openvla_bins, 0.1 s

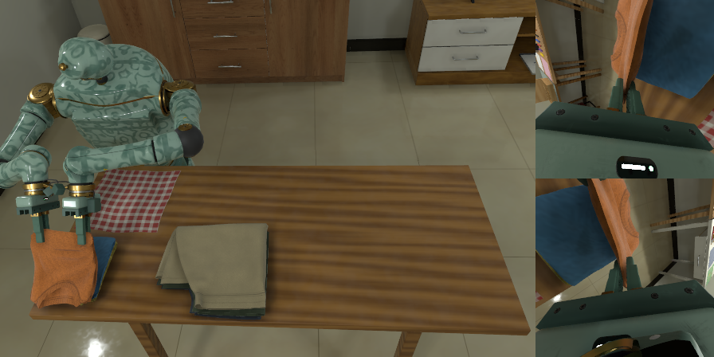R -619 162 1195, 7 99 9, -19 10 -98, 8. L -500 166 1181, 0 100 9, 15 -9 98, 8. Base. Camera 1827, -7 -71 -70

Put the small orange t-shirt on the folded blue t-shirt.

129 129 137 127 129 129 14 129 129 137 128 128 129 10 128 128 128
